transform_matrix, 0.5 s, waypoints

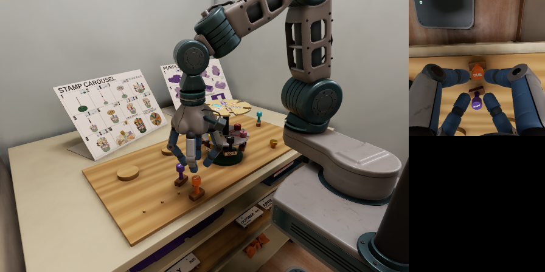R 348 256 133, 0 0 -100, 69 72 0, 38, tips 0 -29 157, 29 0 157, 0 28 157, -28 0 157. Base. Camera -85 543 452, 73 -53 -43, -60 -80 -2
matrix: -0.725 0.689 0.002 0.348 0.689 0.725 -0.004 0.256 -0.004 -0.001 -1.000 0.133; gripper: 0.038; thumb: 0.000 -0.029 0.157; index: 0.029 0.000 0.157; middle: 0.000 0.028 0.157; ring: -0.028 0.000 0.157
base: 0.000 0.000 0.000

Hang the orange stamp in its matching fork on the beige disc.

matrix: -0.731 0.683 0.002 0.347 0.683 0.731 -0.002 0.257 -0.003 0.000 -1.000 0.079; index: 0.029 0.000 0.158
